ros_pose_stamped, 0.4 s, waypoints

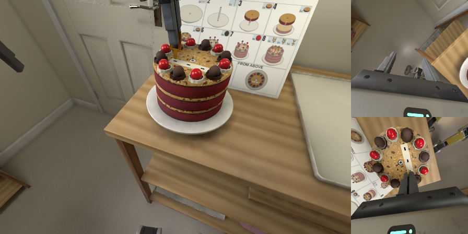R 462 49 224, -7 -16 -98, -92 39 0, 2. L 372 421 183, 25 7 -97, 26 -97 0, 68. Base. Camera 118 9 356, 66 8 -74, 11 -99 0
right_pose: {position: {x: 0.4622, y: 0.0493, z: 0.2241}, orientation: {x: 0.549, y: -0.831, z: 0.050, w: 0.073}}
right_gripper: {position: 0.0022}
left_pose: {position: {x: 0.3721, y: 0.4209, z: 0.1826}, orientation: {x: -0.983, y: -0.130, z: -0.130, w: 0.017}}
left_gripper: {position: 0.0685}
base: {forward: 0.0000, left: 0.0000, turn_left: 0.000}

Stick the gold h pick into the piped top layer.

right_pose: {position: {x: 0.4621, y: 0.0494, z: 0.2170}, orientation: {x: 0.549, y: -0.831, z: 0.051, w: 0.074}}
right_gripper: {position: 0.0000}
left_pose: {position: {x: 0.3719, y: 0.4209, z: 0.1824}, orientation: {x: -0.983, y: -0.130, z: -0.130, w: 0.017}}
base: {forward: 0.0000, left: -0.0001, turn_left: -0.001}
